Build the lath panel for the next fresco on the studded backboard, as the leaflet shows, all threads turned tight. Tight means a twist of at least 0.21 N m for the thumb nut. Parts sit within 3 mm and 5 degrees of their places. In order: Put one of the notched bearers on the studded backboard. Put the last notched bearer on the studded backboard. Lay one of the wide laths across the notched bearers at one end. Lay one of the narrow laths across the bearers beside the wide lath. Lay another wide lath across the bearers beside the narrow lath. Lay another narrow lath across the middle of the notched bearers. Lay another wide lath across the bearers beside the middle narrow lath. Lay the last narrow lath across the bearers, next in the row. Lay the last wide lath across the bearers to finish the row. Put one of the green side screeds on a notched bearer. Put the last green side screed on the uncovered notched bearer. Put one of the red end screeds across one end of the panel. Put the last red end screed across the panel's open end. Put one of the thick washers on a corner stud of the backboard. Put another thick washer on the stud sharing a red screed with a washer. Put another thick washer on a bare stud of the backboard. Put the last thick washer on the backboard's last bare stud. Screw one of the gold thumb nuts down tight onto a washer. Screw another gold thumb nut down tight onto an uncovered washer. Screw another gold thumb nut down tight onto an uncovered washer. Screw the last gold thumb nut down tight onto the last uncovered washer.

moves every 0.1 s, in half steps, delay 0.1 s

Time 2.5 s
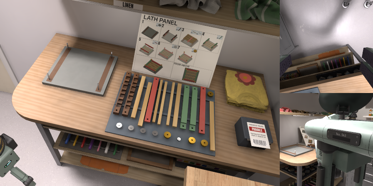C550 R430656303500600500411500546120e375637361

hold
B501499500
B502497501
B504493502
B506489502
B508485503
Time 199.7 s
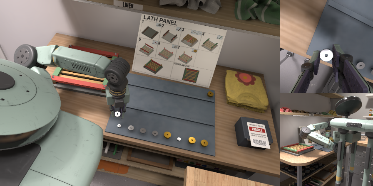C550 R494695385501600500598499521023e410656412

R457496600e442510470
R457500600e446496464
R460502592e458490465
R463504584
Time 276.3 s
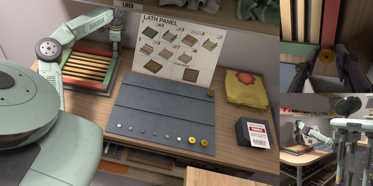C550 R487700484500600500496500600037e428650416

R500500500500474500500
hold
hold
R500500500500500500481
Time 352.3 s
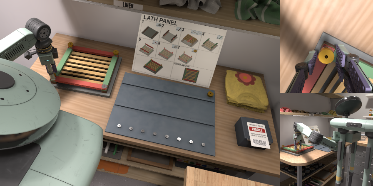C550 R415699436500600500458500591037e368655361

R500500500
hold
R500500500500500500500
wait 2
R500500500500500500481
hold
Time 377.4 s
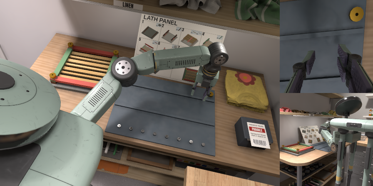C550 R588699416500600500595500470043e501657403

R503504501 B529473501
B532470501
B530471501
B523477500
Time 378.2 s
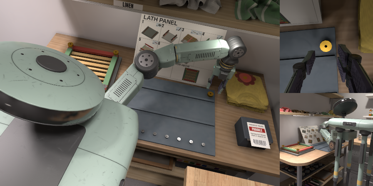C550 R609699429500600500596500470043e522657415

hold
hold
R500502500500500500496
R501510502
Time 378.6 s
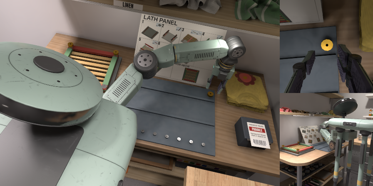C550 R608699428500600500596500470043e521657415

R502520504
R502532506
R504540505
R503540503
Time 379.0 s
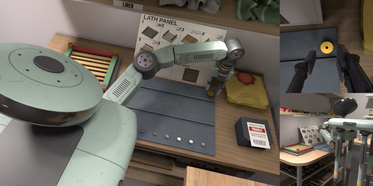C550 R609703429500600500596500470039e521659416

R501536502500502500500
R500528500
R500518500
hold
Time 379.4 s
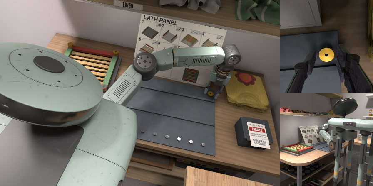C550 R609711429500600500595500470039e520662417

hold
R500500500
hold
R500500500500500500479
hold
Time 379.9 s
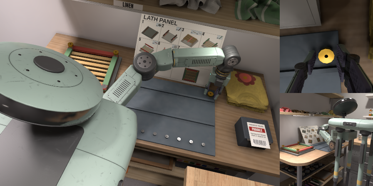C550 R609712429500600500595500470039e520662418

hold
R498502501
hold
hold
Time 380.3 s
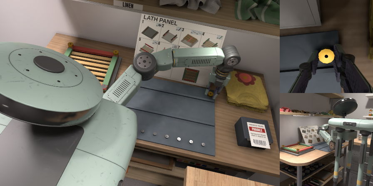C550 R609712429500600500595500470027e520662418

hold
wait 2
R500488500
R500472500500498500500
R497450499502494499500
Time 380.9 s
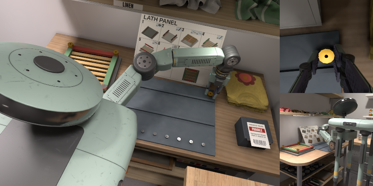C550 R609711429500600500595500470027e520662418

R491438499502490499500
R471432499500482500500
R445434499498474501500
R419454497498468501500
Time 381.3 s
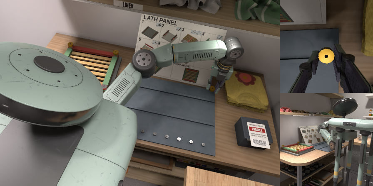C550 R606699429500600501597500477027e518656416

R402478497500464500500
R391494497498460501500e392490547
R390498495496458502500e396500541
R390502495499456503500e395506534
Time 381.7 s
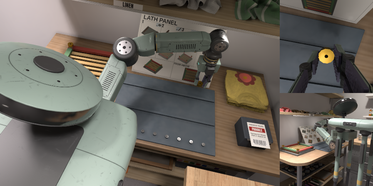C550 R587693429501600501600499503027e498649424

R392500495499456503500e398510526
R391500497498456501500e397504516
R393500496498456501500
R390500495498454501500e395504502
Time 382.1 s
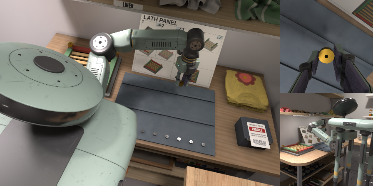C550 R561693428501600501592499538027e469649430

R390500495498454501500e398520503
R391502497498454501500e397516492
R391500497498454501500e396502478
R391500497498456501500
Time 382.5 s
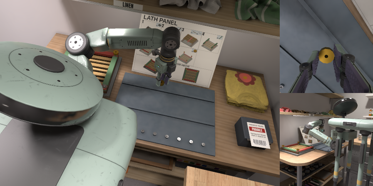C550 R538693427501600501574498567027e446652428

R391500497498456501500
R394502496496458502500
R394500496499460503500
R390500495499460503500e400496429
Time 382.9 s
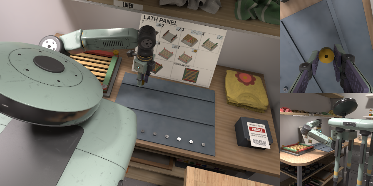C550 R518693426501600501553499585027e429651420

R393500496498464501500e405504426
R402500497498468501500e416514433
R410502498498474501500
R426504498498484501500
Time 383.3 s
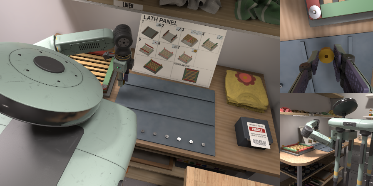C550 R493693425500600501526499597027e405653402

R443504497500492500500
R462508498
R478510500e484498476
R492508501
